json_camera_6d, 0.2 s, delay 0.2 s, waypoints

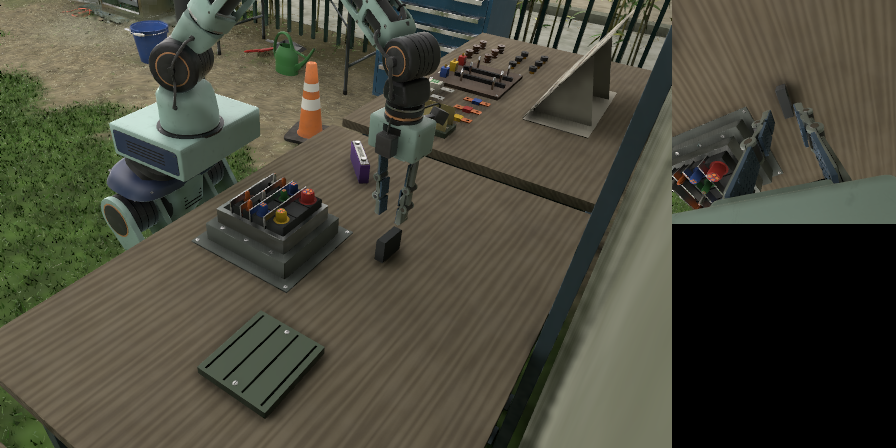R 103 -31 958, -4 79 61, 74 43 -51, 34. Base. Camera 660, 5 -80 -60
{"arm": {"position": [0.103, -0.031, 0.958], "rotation": [0.666, -0.431, 0.609, 0.745, 0.428, -0.512], "gripper": 0.034}, "base": [0.000, 0.000, 0.000]}

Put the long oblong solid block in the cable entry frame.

{"arm": {"position": [0.106, -0.015, 0.970], "rotation": [0.627, -0.451, 0.635, 0.778, 0.403, -0.482], "gripper": 0.034}, "base": [0.000, 0.000, 0.000]}
